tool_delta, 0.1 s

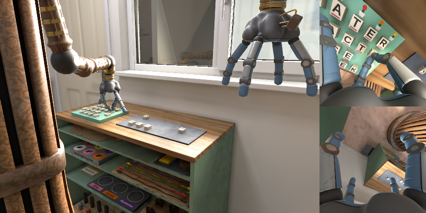R 274 100 576, 0 100 0, -69 0 73, 195, tips 0 -110 179, 109 0 179, 0 109 179, -109 0 179. L -305 366 1308, 0 100 0, 71 0 70, 0, tips 0 6 179, 139 0 163, -1 -8 179, -139 0 163. Base. Camera 419, 0 26 96, 100 1 0

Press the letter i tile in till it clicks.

R499501500500500500500 L500499499500500500500t500498498i502500498m500503499r501500500 B500500500
